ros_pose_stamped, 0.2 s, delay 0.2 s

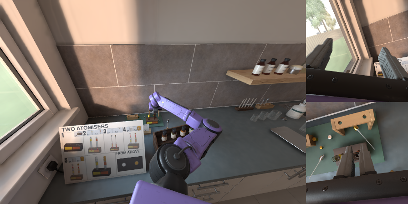R 234 -730 127, 15 -45 -88, -95 -32 0, 15. L 344 143 593, 53 -82 23, -66 -56 -50, 94. Base. Head -75 33. Camera 74 -86 648, 22 -81 -54, -96 -26 0
right_pose: {position: {x: 0.2343, y: -0.7299, z: 0.1273}, orientation: {x: 0.788, y: -0.564, z: 0.200, w: 0.144}}
right_gripper: {position: 0.0148}
left_pose: {position: {x: 0.3442, y: 0.1430, z: 0.5928}, orientation: {x: 0.446, y: -0.434, z: 0.762, w: 0.178}}
left_gripper: {position: 0.0940}
base: {forward: 0.0000, left: 0.0000, turn_left: 0.000}
head: {pan: -1.304, tilt: 0.572}

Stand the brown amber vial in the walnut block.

right_pose: {position: {x: 0.2350, y: -0.7298, z: 0.1190}, orientation: {x: 0.789, y: -0.565, z: 0.197, w: 0.141}}
right_gripper: {position: 0.0089}
left_pose: {position: {x: 0.3440, y: 0.1433, z: 0.5928}, orientation: {x: 0.447, y: -0.434, z: 0.762, w: 0.178}}
base: {forward: -0.0001, left: 0.0000, turn_left: 0.000}
